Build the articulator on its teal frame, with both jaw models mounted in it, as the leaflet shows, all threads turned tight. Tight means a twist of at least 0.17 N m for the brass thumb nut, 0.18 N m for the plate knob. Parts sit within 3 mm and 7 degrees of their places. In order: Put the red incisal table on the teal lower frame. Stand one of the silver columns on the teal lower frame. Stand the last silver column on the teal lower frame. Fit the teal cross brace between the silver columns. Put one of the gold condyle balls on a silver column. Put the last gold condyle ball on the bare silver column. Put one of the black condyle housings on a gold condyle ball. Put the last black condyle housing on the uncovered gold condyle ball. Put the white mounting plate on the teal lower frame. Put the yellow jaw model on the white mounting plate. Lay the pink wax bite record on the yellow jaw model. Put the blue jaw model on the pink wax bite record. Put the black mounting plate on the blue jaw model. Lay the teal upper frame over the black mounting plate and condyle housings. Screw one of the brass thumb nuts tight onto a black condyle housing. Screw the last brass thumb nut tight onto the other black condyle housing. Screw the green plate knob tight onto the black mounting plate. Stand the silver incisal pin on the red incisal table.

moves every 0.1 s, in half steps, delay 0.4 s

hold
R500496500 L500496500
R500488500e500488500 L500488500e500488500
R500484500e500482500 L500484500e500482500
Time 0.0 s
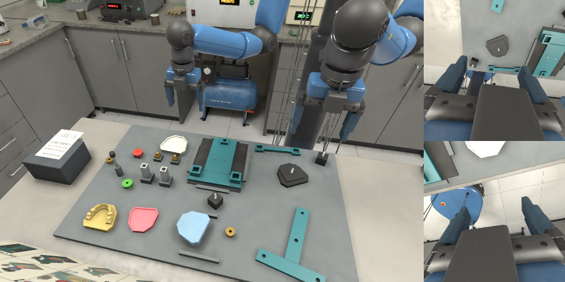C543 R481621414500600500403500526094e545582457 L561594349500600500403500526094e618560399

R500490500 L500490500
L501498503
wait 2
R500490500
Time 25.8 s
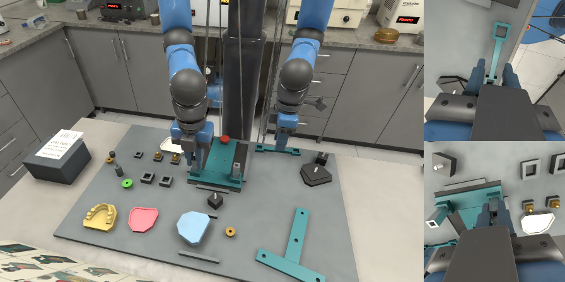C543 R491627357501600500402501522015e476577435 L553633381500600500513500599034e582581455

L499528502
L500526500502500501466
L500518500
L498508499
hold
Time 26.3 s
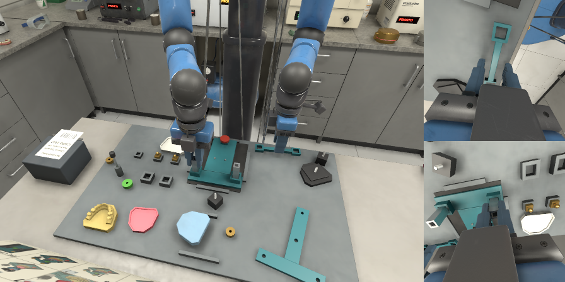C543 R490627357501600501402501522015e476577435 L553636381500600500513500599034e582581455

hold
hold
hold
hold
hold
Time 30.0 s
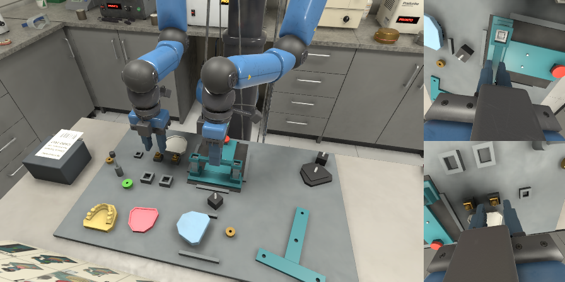C543 R461630373500600500402500522032e470581452 L504623354498599489521511597011e558577419

L500502500502500501500
L500504500504500505500
L502506501507500508500
L504514502505500507500
L502522501
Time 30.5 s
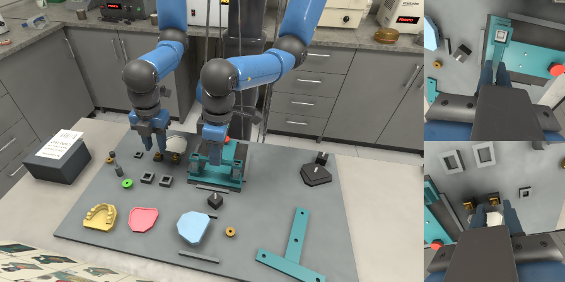C543 R461630373500600500402500522032e470581452 L504623354498600491521509597011e557577419

L500528500502500496500
L499528502505500491500
L497524501507500492500
L498520499507500492500
L501514498
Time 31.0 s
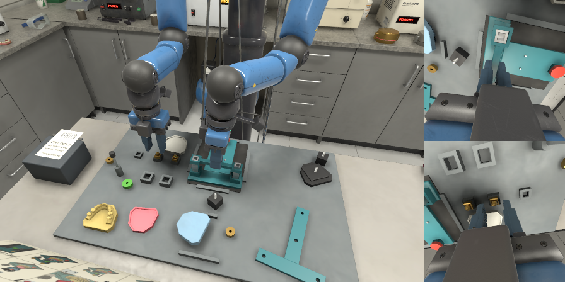C543 R461630373500600500402500522032e470581452 L505626354493600495521506598011e559577418

L500508500
hold
hold
hold
L500502500
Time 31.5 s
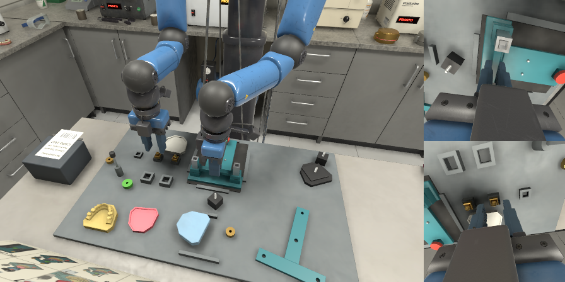C543 R461630373500600500402500522032e470581452 L504633354500600500521500598011e555576415

R500502500 L500502500500500500513
R500514500
R500526500
R500530500
R500528500500500500468
R500520500
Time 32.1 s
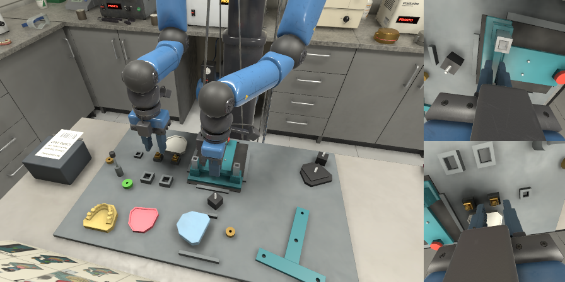C543 R461630373500600500402500522032e470581452 L504633354500600500521500598011e555576415

R500510500
hold
hold
hold
L500500500
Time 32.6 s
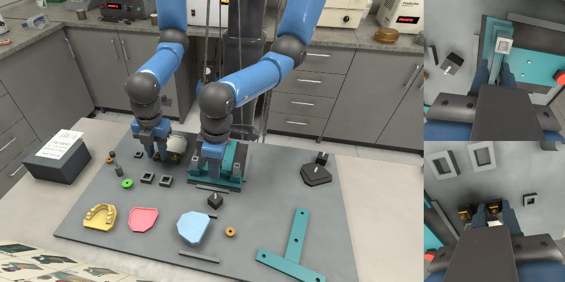C543 R461637373500600500402500522021e470581452 L504633354500600500521500598024e555576415

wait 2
R500494500 L503486506500496500500
R500488500 L510472515500490500500
R500484500 L534468537500474500500
R502480501 L566470559500458500522
R509476496 L592472560500450500500
R518476492 L610474549503450499500
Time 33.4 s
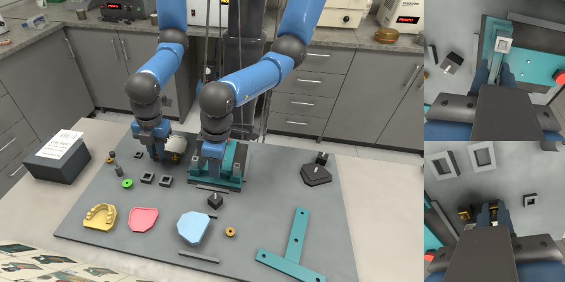C543 R461637373500600500402500522015e470581452 L504632354500600500520500598024e556576416

R529474484 L621480533503454499500
R540470477 L625486518501456498500
R560458467 L625492510501456498500
R578452458 L626498503501458498500
R587456454 L629504503501458498500
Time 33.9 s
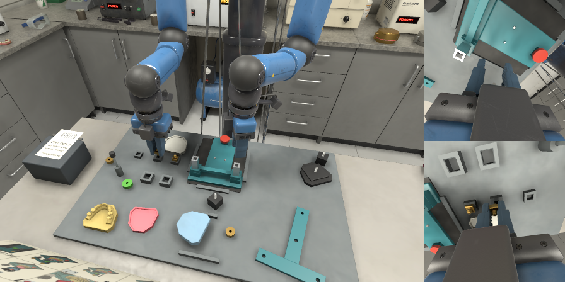C543 R463632372500600500402500522015e470581451 L524624367499600500484500599040e569581431

R586468456 L628508500501456498500
R565484465 L622516499499456497500
R539496478498500499500 L607522500499456497500
R516500491 L575520500499462497500
R504498497 L542514503499470497500
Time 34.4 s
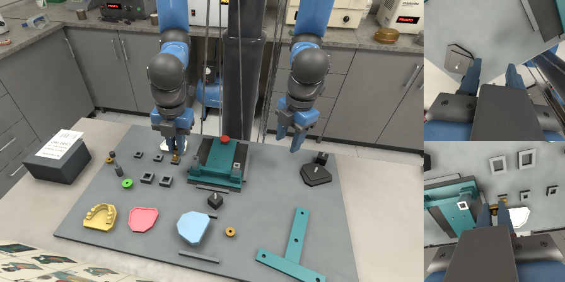C543 R480621362499600500402499522015e474579440 L558622370499600500446499584046e578582445

L519508503501484498500
hold
hold
hold
R500504500
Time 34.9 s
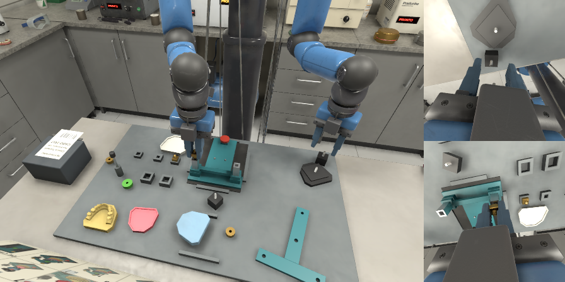C543 R491619357500600500402500522015e477577434 L582626370500600500419500559046e576582448

R499506502
R499506502
R500508500
R500512500
R500512500
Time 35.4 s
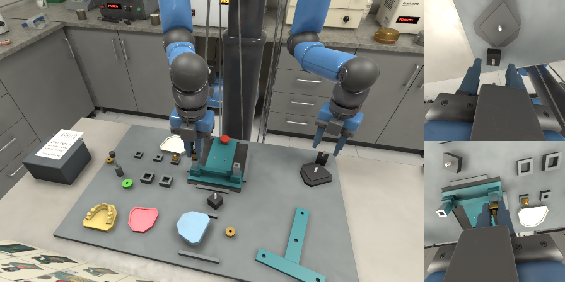C543 R491619357500600500402500522015e477577434 L583627370500600501418500557046e576582448

R500510500
R500506500
hold
hold
R500504500500500500511
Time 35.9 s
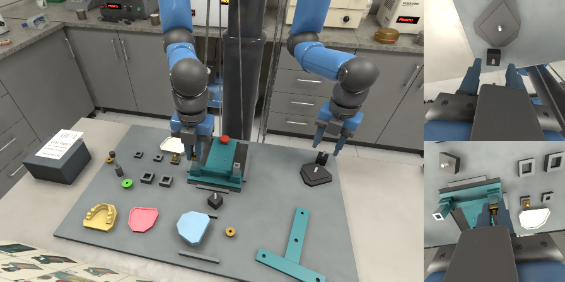C543 R491622357500600500402500522015e477577434 L583627370500600501418500557046e576582448

hold
hold
hold
hold
hold
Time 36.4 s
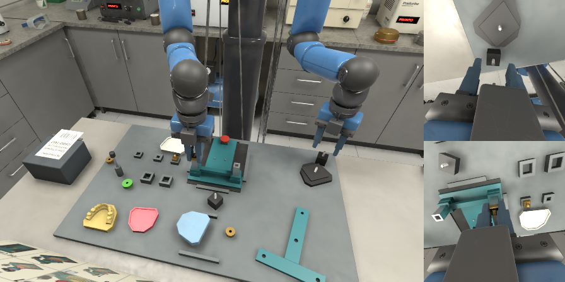C543 R491622357500600499402500522015e477577434 L583627370500600501418500557046e576582448

R499492502
R499484502
R497474501
R494468503
R484470509
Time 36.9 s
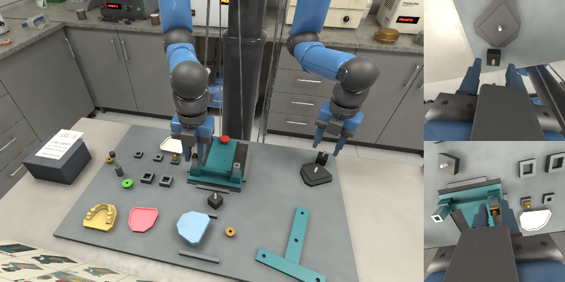C543 R491623357500600500402500522026e477577435 L583627370500600501418500557046e576582448

R471478519
R461494529500500500506
R455510537
R455532539
R461560538500502500500
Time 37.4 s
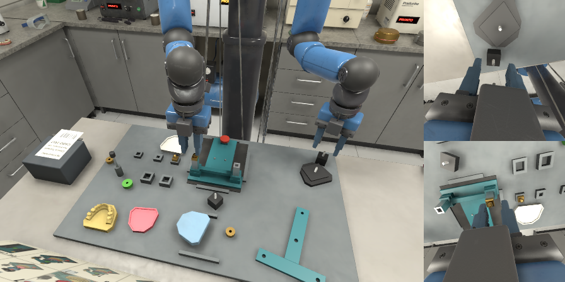C543 R488616358500600499402500522026e476577435 L583627370500600501418500557046e576582448

R469566531
R480550519
R489528508
R496510503
hold
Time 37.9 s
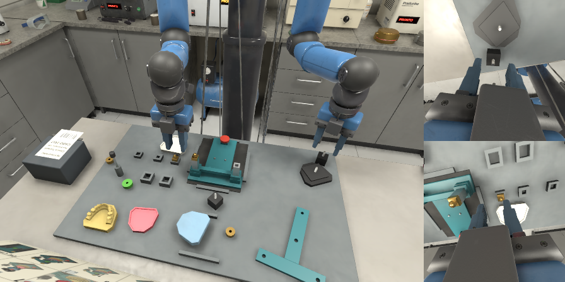C543 R477624368500600499403500523032e473580446 L582627370500600501418500557046e576582448

hold
hold
R500514500
R500528500503500499500
R500530500
R500526500500498500468
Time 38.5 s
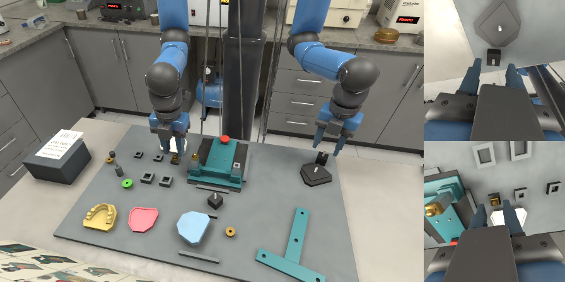C543 R475630370500600499403500523032e472581449 L583627370500600501418500557046e576582448

R500518500
R499510502
hold
hold
hold
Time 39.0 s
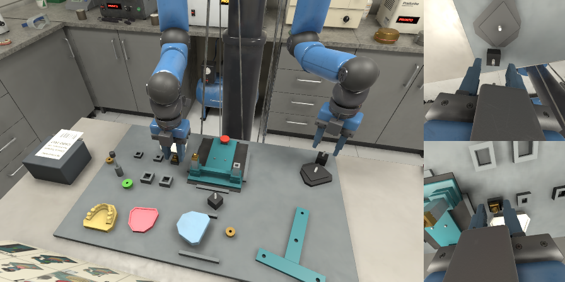C543 R474636370500600500402500522032e472581449 L583627370500600501418500557046e576582448

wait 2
R500494500
R500488500
R500484500
R503480499
R512478500
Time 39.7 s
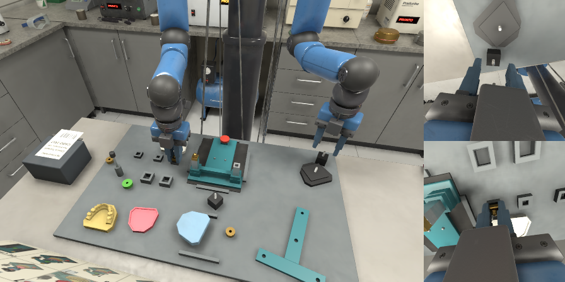C543 R474637370500600500402500522015e472581450 L583627370500600501418500557046e576582448

R523478496
R535478494
R550474493
R574464486
R594458479
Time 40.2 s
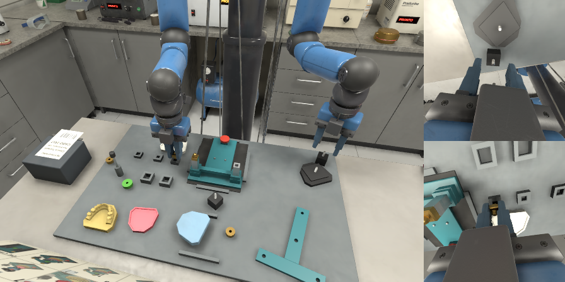C543 R475633370500600500402500522015e472581449 L583627370500600501418500557046e576582448

R602460467
R604464457
R595474447
R582486442
R557496451
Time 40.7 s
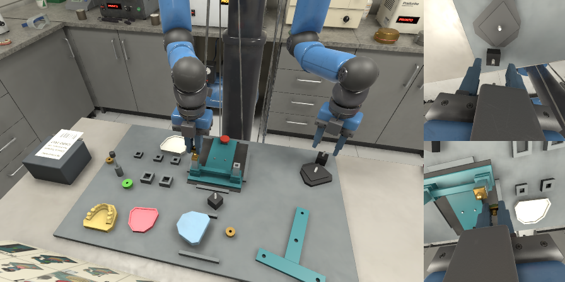C543 R492624366500600500402500522015e476580443 L582627370500600501418500557046e576582448

R532500467
R513500484
R504500497
hold
hold
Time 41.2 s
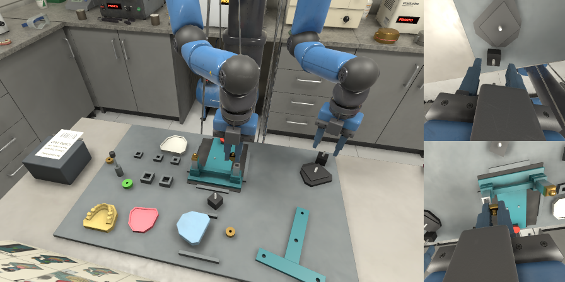C543 R516619353499600501402499522015e487572426 L583627370500600501418500557046e576582448

R498502499
R498504499
R498506499
R497508501
R499510502
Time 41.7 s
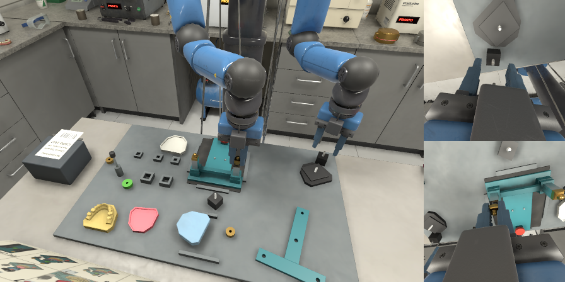C543 R518619351500600500402500522015e488571424 L582627370500600501418500557046e576582448

R500512500
R500510500
R500506500
hold
hold
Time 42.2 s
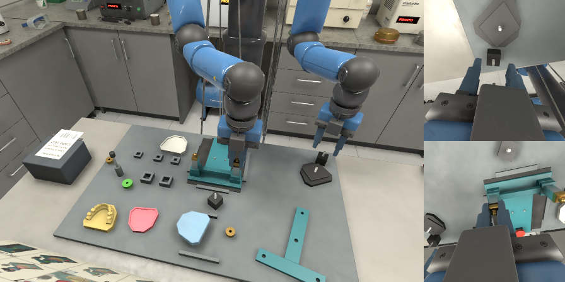C543 R518621351500600500402500522015e488572424 L583627370500600501418500557046e576582448

R500504500500500500511
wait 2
L501500498
hold
R500500500
R500490500
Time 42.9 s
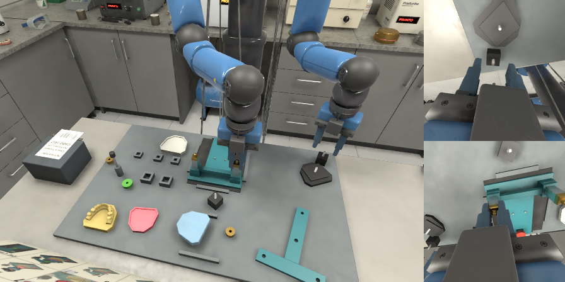C543 R518622351500600500402500522015e488571424 L583627370500600501418500557046e576582448

R499478502
R495470493500506500500
R485468478500518500500
R475480463500532500520
R466504454500542500500
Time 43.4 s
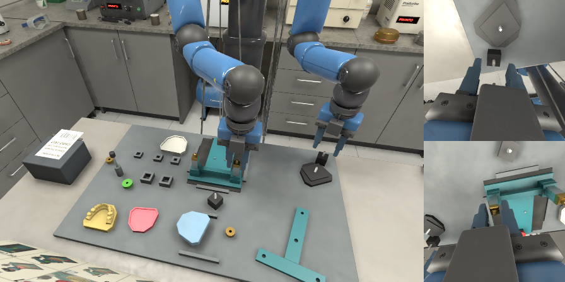C543 R518621351500600500402500522026e488572424 L583627370500600501418500557046e576582448

R460526448500546500500
R456544448500548500500
R461546458500540500500
R474534472500526500500
R486518483497514501500
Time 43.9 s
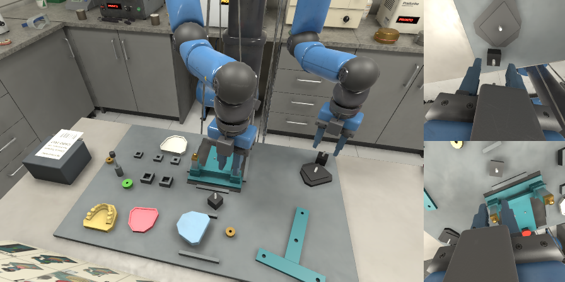C543 R511618342500600500412500547032e487569418 L583627370500600501418500557046e576582448

hold
R500500500
R499500502
hold
hold
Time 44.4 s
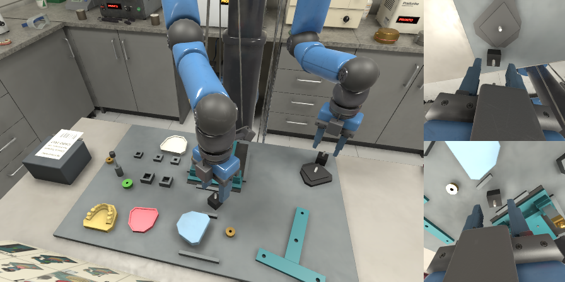C543 R504627333500600500427500569046e485564411 L583627370500600501418500557046e576582448

R500516500
R500532500
R500536500
R500534500
R500528500
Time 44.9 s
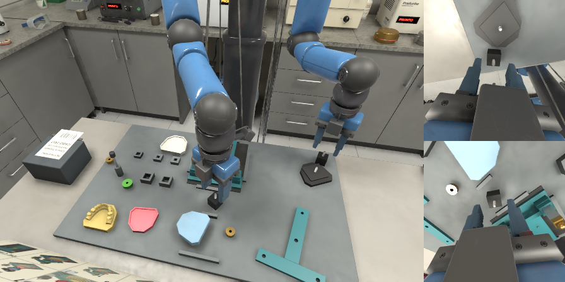C543 R504627333500600500427500569046e485564411 L583627370500600501418500557046e576582448

R500520500500498500460
R500512500500498500460
R501506503500500500460
R501502503500502500462
hold
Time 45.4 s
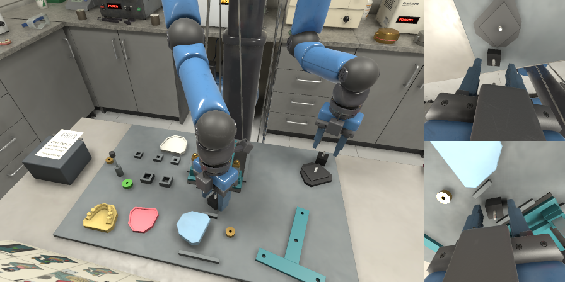C543 R504637333500600500427500569046e485563410 L583627370500600501418500557046e576582448

R500500500
hold
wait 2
R496482507500494500500
R491462516500488500500
R484438532500480500500
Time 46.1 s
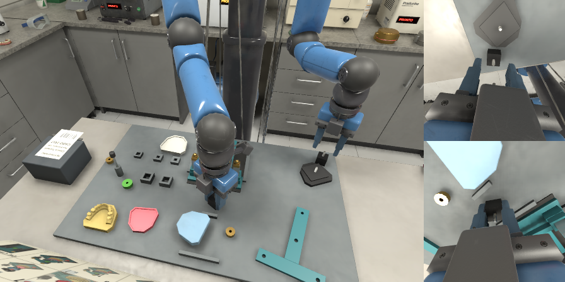C543 R504638333500600500427500569027e485563409 L583627370500600501418500557046e576582448

R477422546500470500500
R469418556502462501500
R465426559502458501500
R464450560503458499500
R465476559503462499500
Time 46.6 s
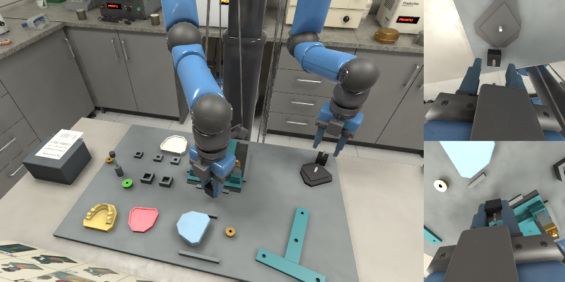C543 R501627338500600500419500559027e483567415 L583627370500600501418500557046e576582448

R473494545502472501500
R485502528502484501500
R492502514
R498502504500498500500
hold
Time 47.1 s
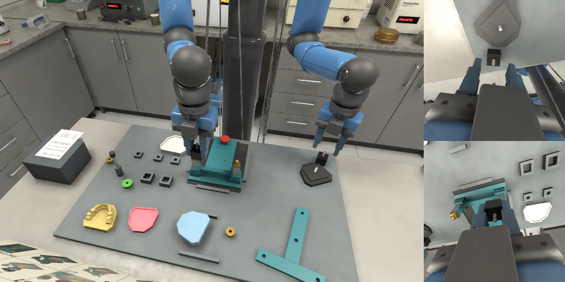C543 R492614354501600500404501526027e478575429 L583627370500600501418500557046e576582448

R500500500
hold
R498502499
R498506499
R500506500
R500508500
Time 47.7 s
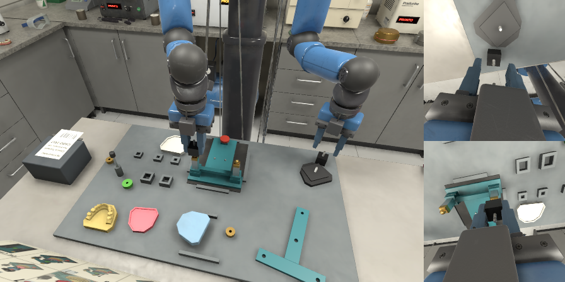C543 R491614357500600500402500522027e477576432 L583627370500600501418500557046e576582448

R500512500
R500518500
R500520500
R500518500
R499512502
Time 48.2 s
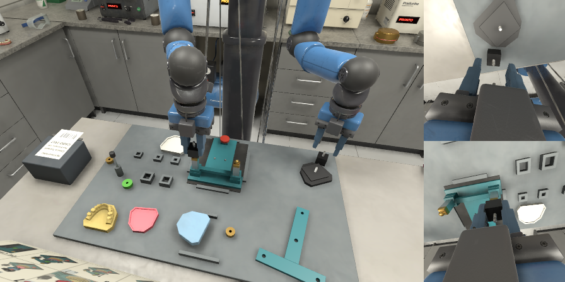C543 R491616356500600500402500522027e477577433 L583627370500600501418500557046e576582448

R500506500
hold
hold
R500502500500500500515 L500516500500492500500
L503532499500486500500
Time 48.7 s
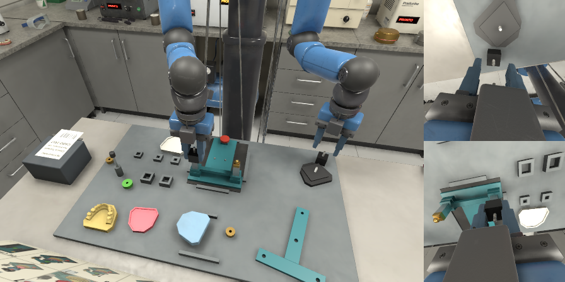C543 R490620356500600500402500522027e477577434 L583627370500600501418500557046e576582448

L503538499497486501500
L501536498497490501500
L500528500
L500520500500498500460
L501512503500500500460
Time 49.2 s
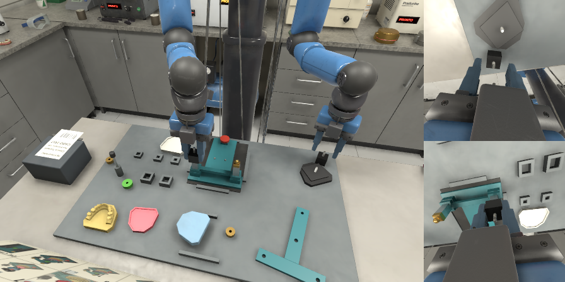C543 R490620356500600500402500522031e477577434 L583630370500600501415500553046e576582448

L500504500500500500460
hold
L500500500500500500460
L500500500500500500472
hold
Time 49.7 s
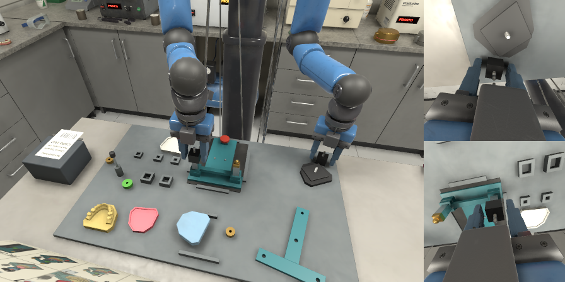C543 R491621356500600500402500522042e477577434 L583638370500600500413500549046e576582449

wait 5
R501480503 L489490508
R500462509499494502536 L472478517
R493466542496470503500 L442472527497498501500
R486482579496440503500 L413470534496496503500
R477500592496416503500 L399464529497492501500
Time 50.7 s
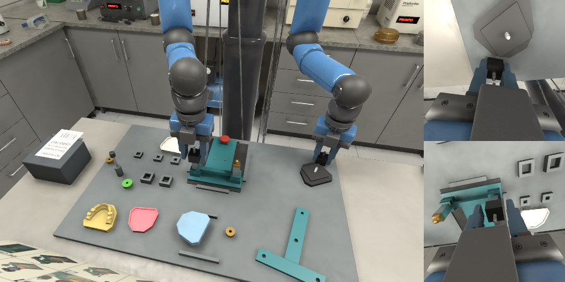C543 R491621356500600500402500522042e477577434 L583638370500600500412500548027e576582449

R467518589499404502500 L396460515499488502500
R456536576504400502500 L395458497501486503500
R448548558504400502500 L396460481501486503500
R443556542504404502500 L399460467501486503500
R445558529504412502500 L402462458502486501500
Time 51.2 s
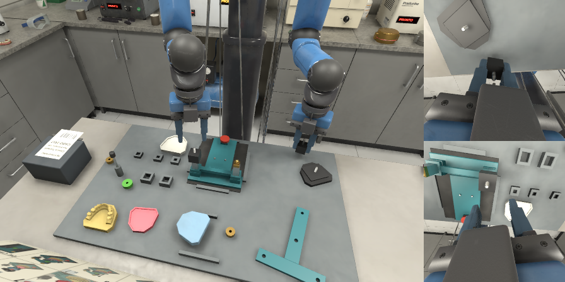C543 R488615370499600497402498481059e475581447 L565630376500600498411501545027e579581455

R463546518504436500500 L406464446502484501500
R481530510502460501500 L414468437502484501500
R492514502500480500500 L428476428502486501500
L440486426502488501500
L461494442
